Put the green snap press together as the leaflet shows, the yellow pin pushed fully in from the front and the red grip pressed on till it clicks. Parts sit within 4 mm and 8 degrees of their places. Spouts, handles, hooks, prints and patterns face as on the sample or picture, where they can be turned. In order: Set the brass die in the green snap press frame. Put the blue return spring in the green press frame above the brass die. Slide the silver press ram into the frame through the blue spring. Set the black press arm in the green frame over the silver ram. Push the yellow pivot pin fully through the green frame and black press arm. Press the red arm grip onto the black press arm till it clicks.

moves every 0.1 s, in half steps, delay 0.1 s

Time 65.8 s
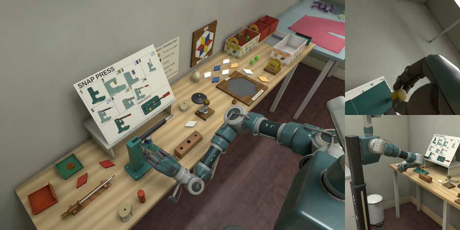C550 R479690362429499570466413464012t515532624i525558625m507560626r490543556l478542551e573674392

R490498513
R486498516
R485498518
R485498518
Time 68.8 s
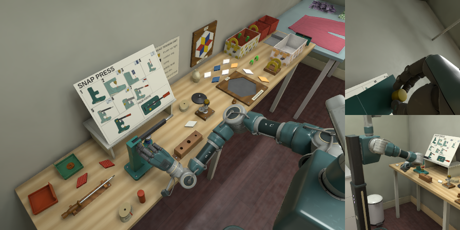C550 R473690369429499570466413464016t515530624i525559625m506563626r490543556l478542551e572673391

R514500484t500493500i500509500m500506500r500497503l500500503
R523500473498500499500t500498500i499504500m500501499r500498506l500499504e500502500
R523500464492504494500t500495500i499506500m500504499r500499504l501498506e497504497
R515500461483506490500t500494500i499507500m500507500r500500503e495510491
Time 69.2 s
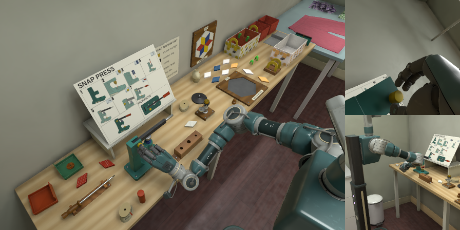C550 R476690366429499570466413464028t515524624i525567625m506568626r490540559l478541554e573674392

R507502466475508487500t500495500i500507500r500500502l500500502e495514487
R498504471470508484500r500500502l500500502e492514483
R494506473468508483500r500500502e489514482
R494504475469510482500r500500502e487512481
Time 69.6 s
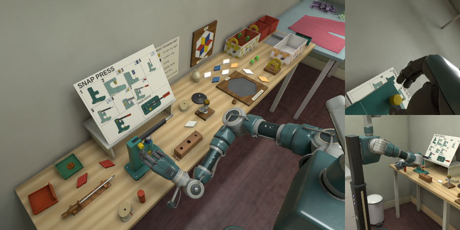C550 R477691359433519572456412482040t515519624i524574625m506574626r490540563l478540558e571676389

R494504475469510482500r500500502e488514479
R494504475471508482500e486512478
R494504475470508484500e484510477
R494504475468510483500
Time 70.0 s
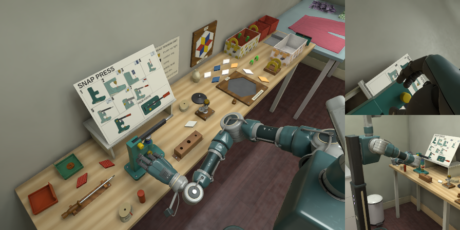C550 R476693354442544569443418505041t515519624i524574625m506575626r490540566l478540559e568679385

R494506475469510482500
R492506474471508482500
R493506477468508483500
R493506477468508483500e483504475
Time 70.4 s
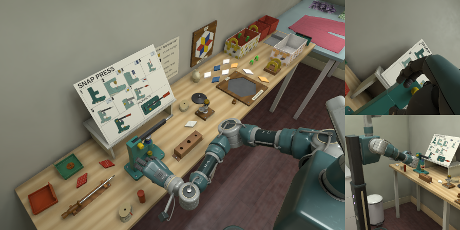C550 R475695349454566559434430527041t515519624i524574625m506575626r490540566l478540559e565682379

R493504477471508482500
R492504479471510482500
R495506478469510482500
R494508480468508483500e483502475
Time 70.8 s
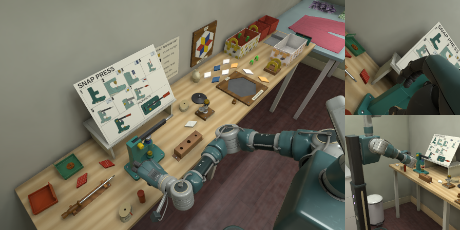C550 R474697344467584544428448546041t515519624i524574625m506575626r490540566l478540559e561683373

R491508481470508484500e478484486
R491506481470510484500e474468495
R493506481468510483500e474462499
R494508480468508483500e478462501
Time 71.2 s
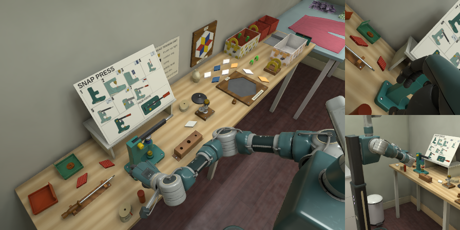C550 R472700339482595525426470561041t515519624i524574625m506575626r490540566l478540559e557680369

R493516481471508482500e483472499
R495526482472508483500e486480496
R497536488481506489500e496490500
R498538495e499492506
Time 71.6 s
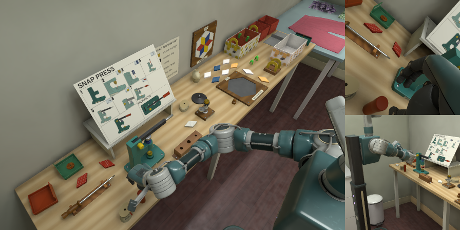C550 R471704334496600503428495569041t515519624i524574625m506575626r490540566l478540559e553674369

R501526498e501496507
R503508499499500502500
hold
R501498498500500500500
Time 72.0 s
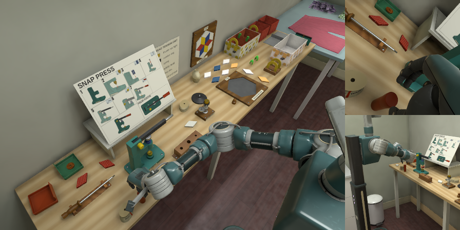C550 R471709333497600499429499570041t515519624i524574625m506575626r490540566l478540559e553673370

hold
R501502498t500502500i500497500m500497500
R503514499t500503500i500498500m500498499e500494504
R503526499t501511498i499495499m500494498r500501498l501500498e499488508
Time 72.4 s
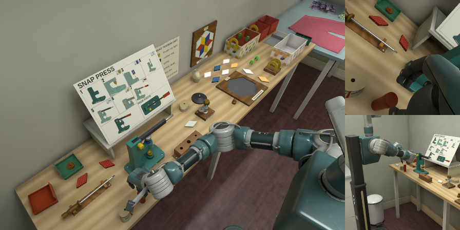C550 R471709333497600499429499570040t515519624i524574625m506574626r490540566l478540559e553673370

R503530499t500501500i500499500m500499500r500500501l501499500e499490506
R503528499t500507499i499496500m500496500r500500499l500500499e500494504
R503524499t499496501i500501501m500502501r500500501l500500501e499496502
R501522498t500499501i500499500m500499500e499496502
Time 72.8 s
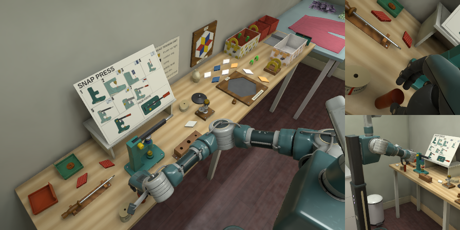C550 R471716333498600499429499570030t515525624i523570625m506570625r490540565l479539559e553671371

R501522498t500502501i501495500m500496500
R501518498
R503510499t500505500i500495500m500496500
Rt499500500i500495500m500501500
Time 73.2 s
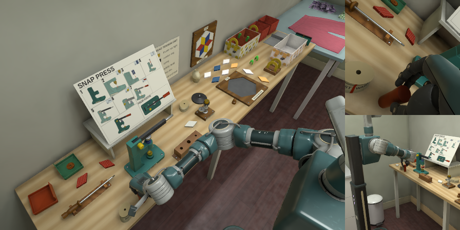C550 R471720333498600499429499570025t515526625i524566625m506567625r490540566l479539559e553672371

Rt500505499i499498500m500499500
Rt501515496i499495498m500494498r500500498l500500498
Rt502519494i498493497m499492497r500500497
R501500498t502517495l501500497
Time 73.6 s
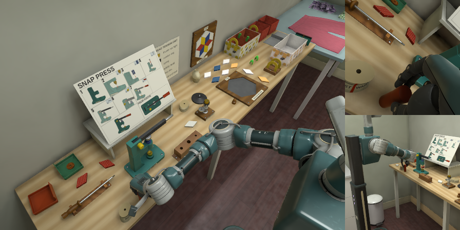C550 R471721333498600499429499570022t515528624i524564626m507566625r490540565l479539559e553672371

Ri499491497m500491497r500500497
Rr500500497l501501498
Ri499491498l500500498
Rr500500497l500500498
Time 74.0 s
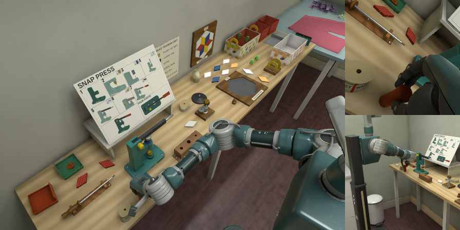C550 R471721333498600499429499570021t515529624i524564625m507566625r491540562l479540556e553672371

hold
R503500499r499501497l500501498
hold
hold
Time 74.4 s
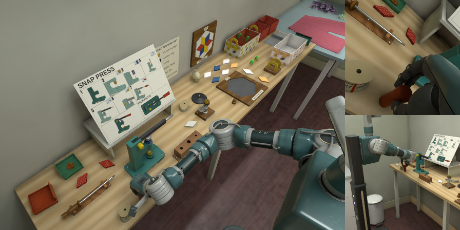C550 R471721333498600499429499570021t515529624i524564625m507566625r490541558l479540553e553672371

Rr500501499l500501498
hold
R500490500
R500472500r500501499e493480506
R510454507495502502500e502470525
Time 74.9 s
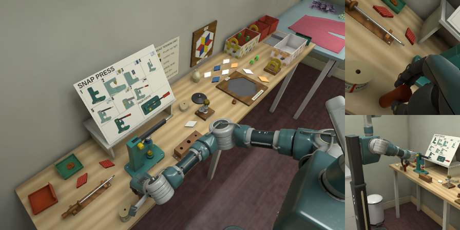C550 R471719333498600499429499570021t515529624i524564625m507566625r490542557l478542551e553672371

R527446523488504508500
R544446539479506512500
R557450554474508514500t503517495i498491497m499491497r500501500
R560456562470508517500t503520494i498490497m499490497e586510581
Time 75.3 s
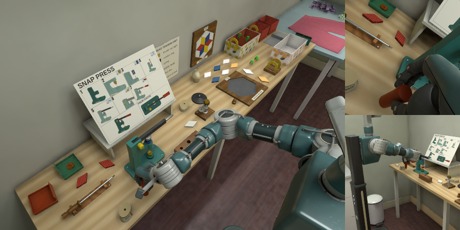C550 R478708339491599488431502573021t515529624i524564625m507566625r490542556l478542551e559668381

R558460566470508517500t503522493i498488496m499489496e597508577
R555462569470510517500t503523492e603508568
R552466570470510517500e607508559
R548468572470508517500
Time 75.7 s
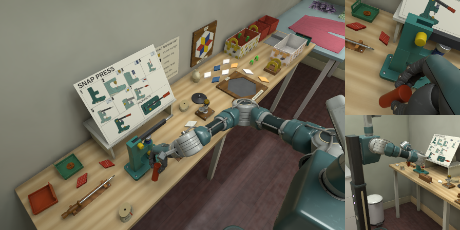C550 R490699354476592467436510576021t516529624i524564625m506565625r490543556l478542551e579670398

R548470574470508517500
R546472573470508517500
R546472573470510517500
R545472575470510517500e612488520
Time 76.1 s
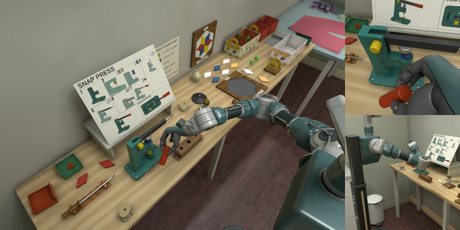C550 R499692370463578450438520576020t516529624i524564625m506565625r490543556l478542551e604671407

R544474577469508519500e606480513
R543476579469508519500e598476507
R542478578470510517500e590480501
R540480577470510517500t502523492m500489495
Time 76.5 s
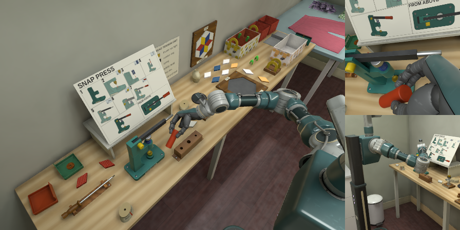C550 R508685387450559437440529575020t516529624i524564625m506565625r490543556l478542551e626667410

R541486575470508517500
R540490577470508517500
R535496577469510519500
R531504578469510519500
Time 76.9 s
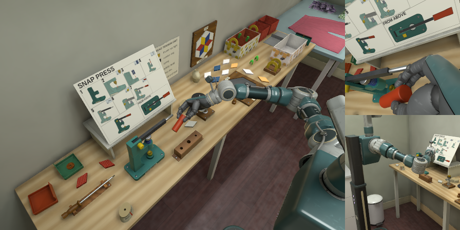C550 R516682404439536430441538571020t516529624i524564625m506565625r490543556l478542551e641664409

R528516579470508517500
R524524577470508517500
R520530573469510519500
R506526551476508515500
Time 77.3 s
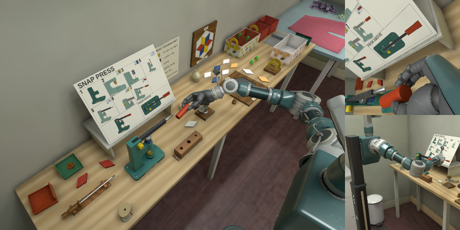C550 R522685423431511429440546566020t515529624i524564625m506565625r490543556l478542551e646669406

R487518514485504509500
R480506491491502505500
R487500490t501523493
R498498495
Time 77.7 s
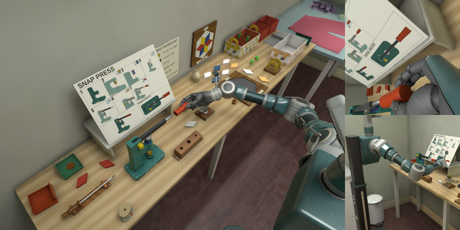C550 R519688427428499430439549562020t515529624i524564625m506565625r490543556l478542551e642677404

hold
hold
R493498492
R484498486499502502500
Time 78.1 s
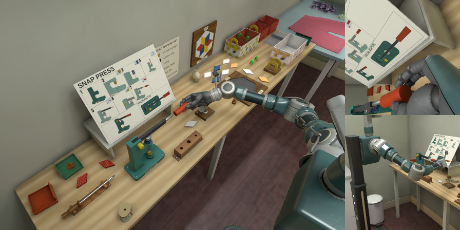C550 R519688427428499430439549562020t514529624i524564625m506565625r490543556l478542551e641677404

R481498483
R482498481
R482498481
R483498479
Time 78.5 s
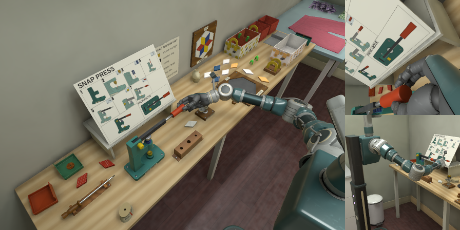C550 R515687424428498431439549563020t514529624i524564625m506565625r490543556l478542551e640677404

R480498476
R477498472
R477498472
R478498475
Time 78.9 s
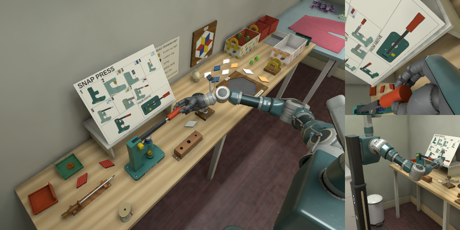C550 R511687419428498431439549562020t514529624i524564625m506565625r490543556l478542551e638678404

R483498479
R490498484
R495498491
hold
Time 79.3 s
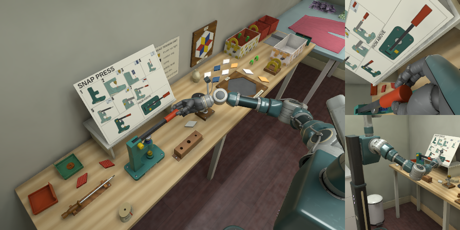C550 R508687416427498431439549563020t514529624i524563625m506565625r490543556l478542551e636678404

hold
R502498496
R504498500e504494502
R507500503t503523492m500489496
R508500506
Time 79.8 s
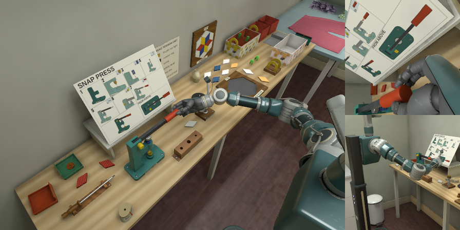C550 R508687416428498431439549562020t514529624i524563625m506565625r490543556l478542551e636678404

hold
R505498502
hold
hold
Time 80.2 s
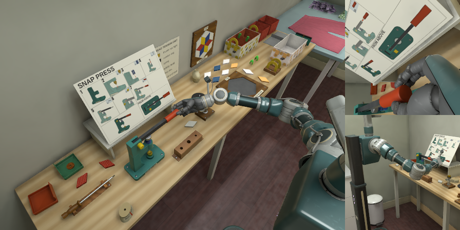C550 R509687417428498431439549562021t515529624i524564625m506566625r490543556l478542551e636678404

R505498504t502518494i499491497m500491496
R506498505t501506498i500497499m500497499
Rt500499500i500501500m500501500
Rt500499500i499501500m500501500
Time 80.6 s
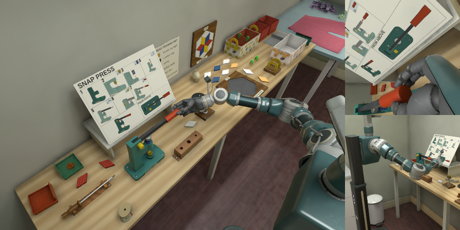C550 R509687417428498431439549562023t515528624i524565625m506567625r490543556l478542551e637678404

Rt500499500i499502500m500502500
R504498500t500498500i500502500m500502500
R512498508t500494500i500505500m500505500r500499501l500499501
R526498520i500506500m500505500r500500503
